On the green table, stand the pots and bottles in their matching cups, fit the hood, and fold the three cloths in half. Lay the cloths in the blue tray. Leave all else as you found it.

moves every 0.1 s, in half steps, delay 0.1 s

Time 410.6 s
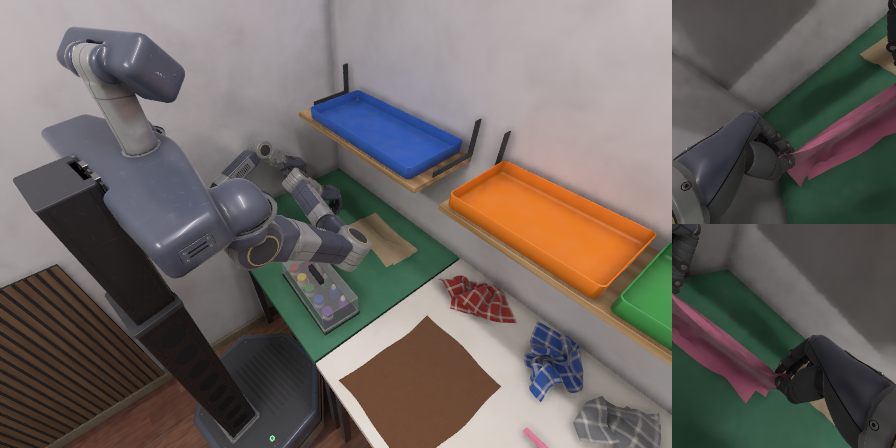C543 R482705485505600504575494565000t516542623i521555625m504554625r488550622l472552610e497661396 L452705529506600504417507445000t516464625i522451625m504453626r487453621l472451609e376683462

R513516505 L512516508
R513518506499500502500 L512516508
R514518507 L512514508
R515516505 L512514508502500501500
R513514505 L512516508
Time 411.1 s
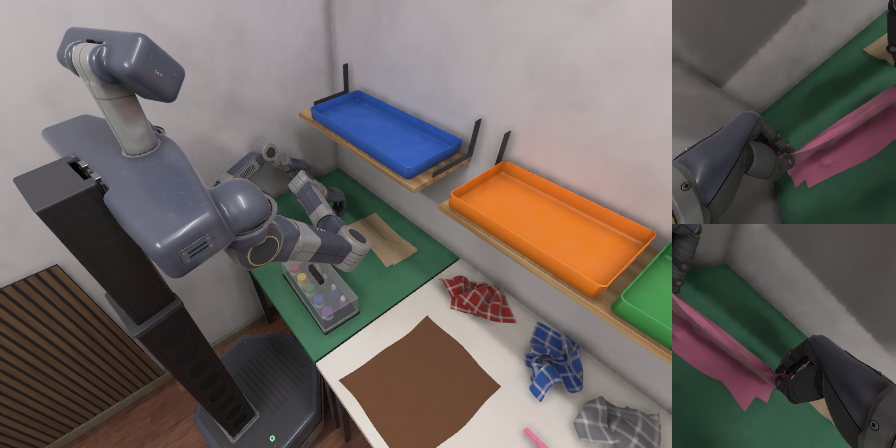C543 R485710487504600503575495565000t516542623i521555625m504554625r488550622l472552610e497662396 L456710531505600503417506445000t516464625i522451625m504453626r487453621l472451609e377681464

R515514505 L512516508499500502500
R515516505 L512514508
R514516507499500502500 L513514509
R514514507 L513514509
R517514506 L512514508
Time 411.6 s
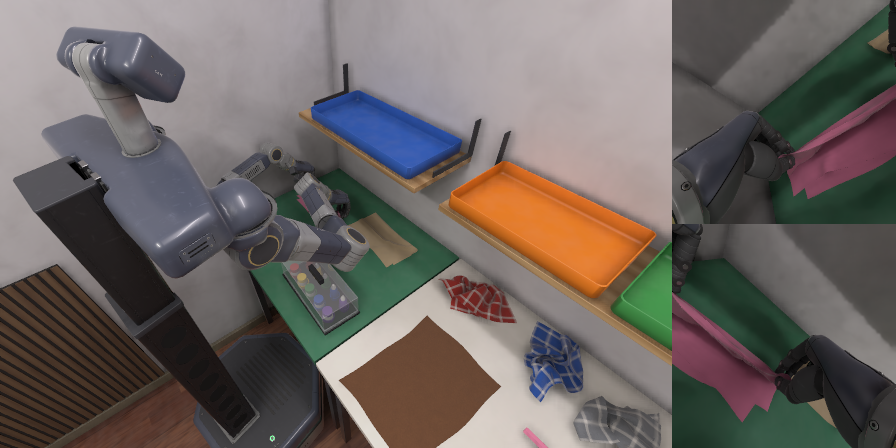C543 R489715490503600502575496566000t516542623i521555625m504554625r488550622l472552610e496662397 L459715534504600502417505445000t516464625i522451625m504453626r487453621l472451609e379680467

R515514505e501492507 L512514508
R514514507499500502500 L513514509499500502500
R516512508 L512512511
R519512507 L512510511
R519510507 L515510510502500501500
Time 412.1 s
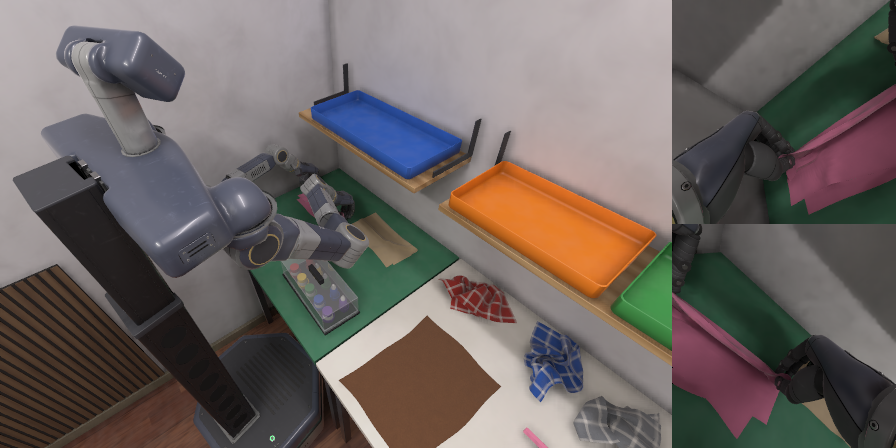C543 R492719492502600502575497566000t516542623i521555625m504554625r488550622l472552610e496661398 L463719536503600501417503444000t516464625i522451625m504453626r487453621l472451609e382678470

R517508506497502501500 L515508510
R516508508 L515506510499500502500
R514506507500500500500 L512504508
R513504505 L510502507
R510502503 L506502505
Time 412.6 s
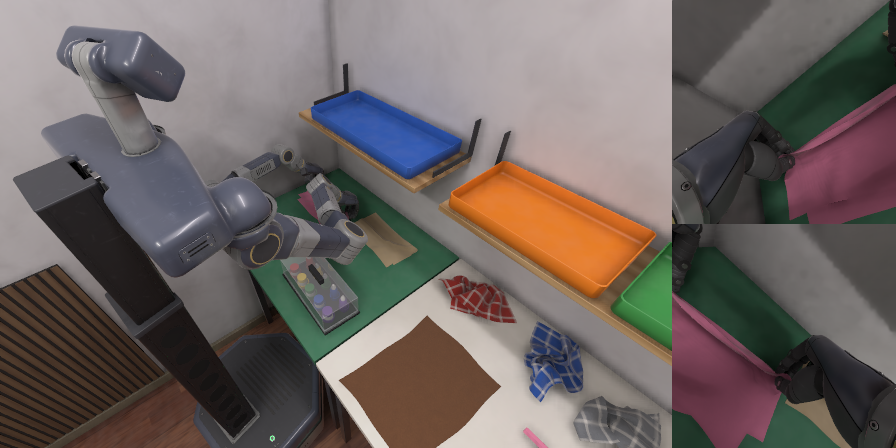C543 R496721495502600501576498565000t516542623i521555625m504554625r488550622l472552610e495660400 L467721539502600501417502444000t516464625i522451625m504453626r487453621l472451609e385675473

R506500501 L505500503
R505500498 L502500501
R504500497499500502500
hold
hold
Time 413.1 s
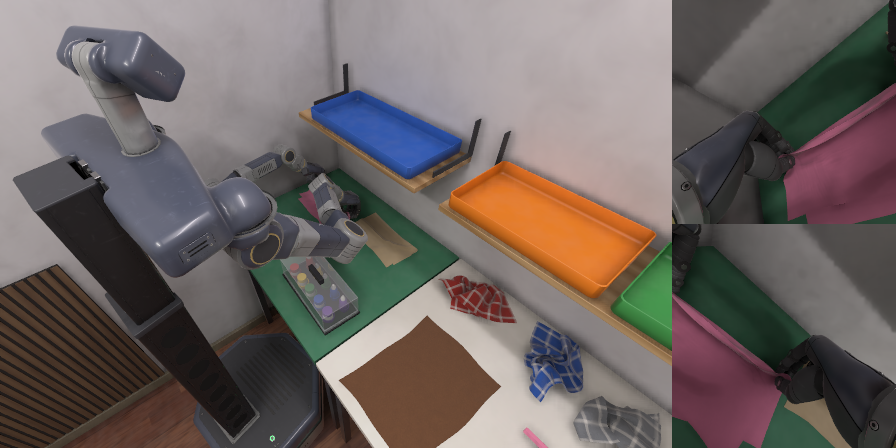C543 R498721496501600501576499565000t516542623i521555625m504554625r488550622l472552610e495659401 L468721539502600501417502444000t516464625i522451625m504453626r487453621l472451609e386675474

Rt501514495i499491496
R504500497t500505498i499497499m500502500r499506501l499506501 L502498501t500489496i499504498m500498499r500493501l498494502
R506500501t499489501i500510500m500513501r500514501l498515501 L504498504t499505499i500488501m500486500r499486501l498485502
R510498503t499478502i500517500m500518500r500519500l500523500 L508498506t499516500i500476500m500476500r498472502l501474500
R509498504t499477502i500518500m500516500r501519500l501517499 L509498504t499520501i499477500r500480500l502480499
R510498507i500511500m500510500r500512499 L510498503t500513501i499484499m500486500r502489499
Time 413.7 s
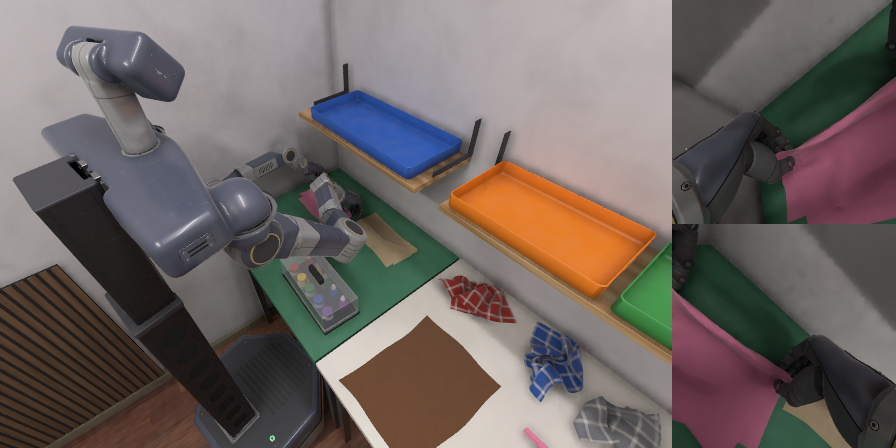C543 R499721496501600500576499565017t515532624i521565625m504566625r487563622l471567611e495659401 L469721541502600501417502444014t515468624i522440626m504439626r486437623l470435611e387674475

R509498504t500495500i500504500l501504499 L509498504t500505500r502496499l501495499
R509498504 L509498504i500498500
R511498505l500502500 L510498503
R509498504l500501500 L510498503
R509498504 L511498505
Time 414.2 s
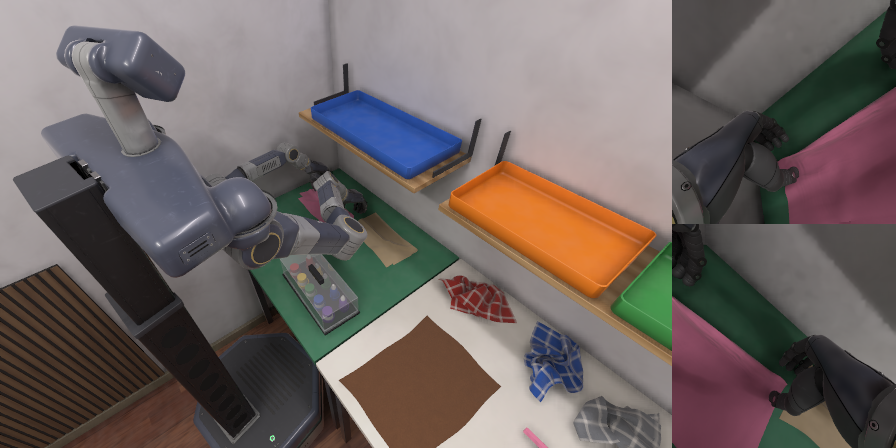C543 R502722498501600500576499565041t515519624i521575625m504575625r487575621l472577609e495658403 L472722542502600501417502444042t515481624i521424626m504425626r488424622l472422609e390672477

R509498504 L509498504
R509494504 L509492504
R509490504 L509488504
R505486503 L506486501e504490513
R503486499 L503488499
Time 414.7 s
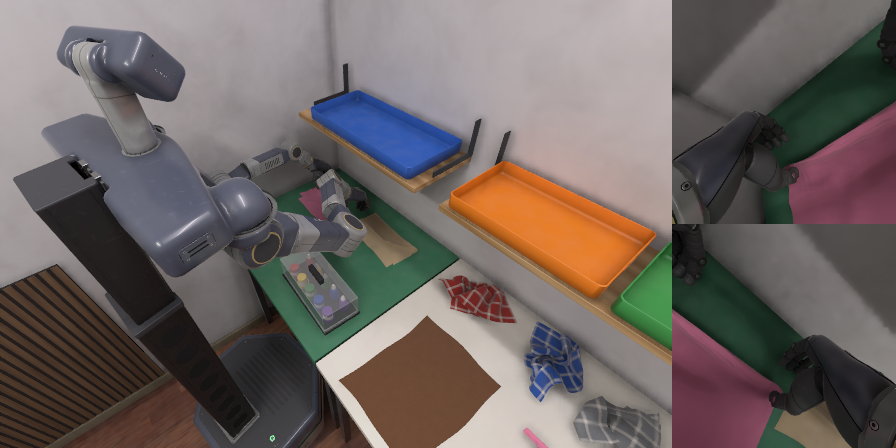C543 R504721500501600500576499565041t515519624i521575625m504575625r487575621l472578609e495657404 L475720544502600501417502444042t515481624i521424626m504425626r488424622l472422609e392669479

R503484499 L502484501
R503484499 L503482499
R501484498e507488504 L501484498
R499484497 L499484497
R499484497 L498484499
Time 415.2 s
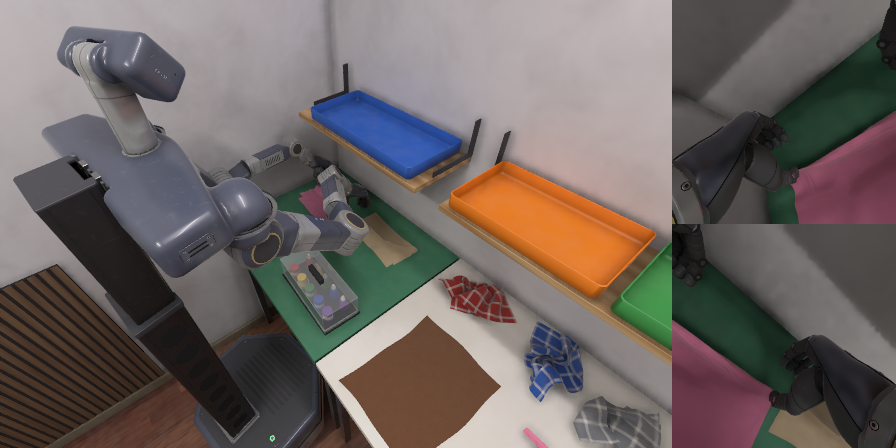C543 R505717500501600500576499565041t515519624i521575625m504575625r487575621l472578609e496655404 L476717545502600501417502444042t515481624i521424626m504425626r488424622l472422609e392668481

R501484498 L498484499
R501490498 L499488497
R499496497
hold
hold
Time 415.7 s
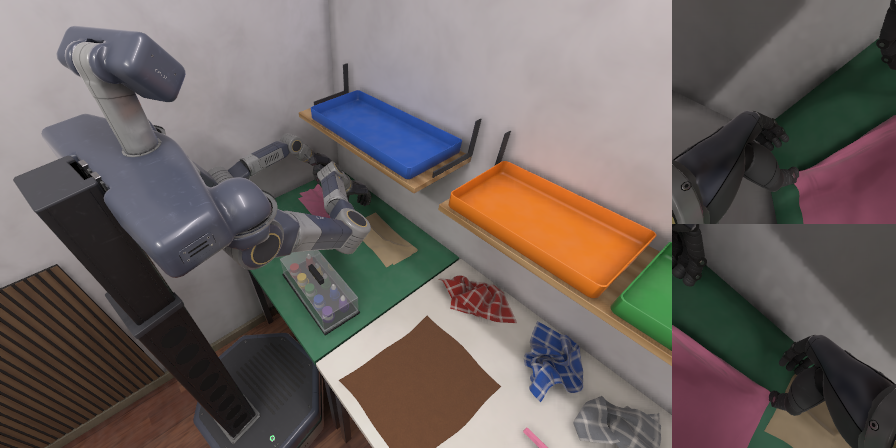C543 R505714500501600500576499565041t515519624i521575625m504575625r487575621l472578609e497654404 L475714545502600501417502444042t515481624i521424626m504425626r488424622l472422609e392668481

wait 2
R497498496501500498500 L497500496
R493498496 L496500496
R487500494503498499500 L492498494503500499500
R484500492505498498500 L490498493504498497500
R480500490506500496500 L486500493503498495500
